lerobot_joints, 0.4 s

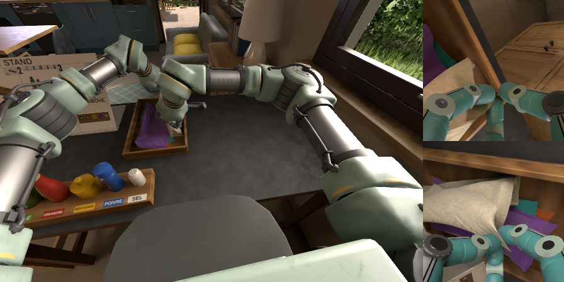R joints 92 13 -84 102 -145 97 89, 554 59 109, 47 23 -85, -80 52 -30, 0, tips 0 -1 139, 10 8 148, -7 5 146. L joints 90 16 -81 55 -132 76 23, 774 103 117, 58 -15 -80, 82 10 57, 5, tips 0 15 147, 8 -3 146, -8 -3 146. Torso joints 244. Base. Head -10 48. Camera 105 -13 478, 65 -12 -75, -17 -98 0
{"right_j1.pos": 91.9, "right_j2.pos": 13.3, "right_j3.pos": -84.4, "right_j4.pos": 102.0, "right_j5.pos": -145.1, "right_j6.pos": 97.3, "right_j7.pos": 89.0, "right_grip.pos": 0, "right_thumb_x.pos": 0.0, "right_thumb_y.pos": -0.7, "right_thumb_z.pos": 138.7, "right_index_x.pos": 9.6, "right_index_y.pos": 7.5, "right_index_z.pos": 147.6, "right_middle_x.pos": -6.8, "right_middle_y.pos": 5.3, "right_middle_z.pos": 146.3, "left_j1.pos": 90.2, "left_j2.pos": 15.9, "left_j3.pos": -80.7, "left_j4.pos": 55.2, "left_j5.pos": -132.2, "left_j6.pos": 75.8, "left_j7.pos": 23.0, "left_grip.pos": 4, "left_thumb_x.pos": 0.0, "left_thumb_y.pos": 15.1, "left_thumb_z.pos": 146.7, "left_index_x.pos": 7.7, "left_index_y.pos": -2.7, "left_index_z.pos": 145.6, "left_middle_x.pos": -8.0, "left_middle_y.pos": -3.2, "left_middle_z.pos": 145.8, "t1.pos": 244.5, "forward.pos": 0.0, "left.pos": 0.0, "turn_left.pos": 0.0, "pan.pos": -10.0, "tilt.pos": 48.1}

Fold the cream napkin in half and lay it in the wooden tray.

{"right_j1.pos": 90.7, "right_j2.pos": 13.5, "right_j3.pos": -84.9, "right_j4.pos": 102.0, "right_j5.pos": -146.1, "right_j6.pos": 97.2, "right_j7.pos": 90.1, "right_grip.pos": 0, "right_thumb_x.pos": 0.0, "right_thumb_y.pos": 4.8, "right_thumb_z.pos": 135.5, "right_index_x.pos": 3.3, "right_index_y.pos": 1.6, "right_index_z.pos": 144.0, "right_middle_x.pos": -3.5, "right_middle_y.pos": 2.0, "right_middle_z.pos": 144.2, "left_j1.pos": 91.2, "left_j2.pos": 14.6, "left_j3.pos": -80.7, "left_j4.pos": 53.3, "left_j5.pos": -132.1, "left_j6.pos": 76.1, "left_j7.pos": 22.7, "left_grip.pos": 0, "left_thumb_x.pos": 0.0, "left_thumb_y.pos": 14.4, "left_thumb_z.pos": 146.9, "left_index_x.pos": 3.4, "left_index_y.pos": -2.5, "left_index_z.pos": 144.1, "left_middle_x.pos": -5.0, "left_middle_y.pos": -2.6, "left_middle_z.pos": 144.8, "t1.pos": 244.5, "forward.pos": 0.0, "left.pos": 0.1, "turn_left.pos": 0.0, "pan.pos": -10.1, "tilt.pos": 48.1}
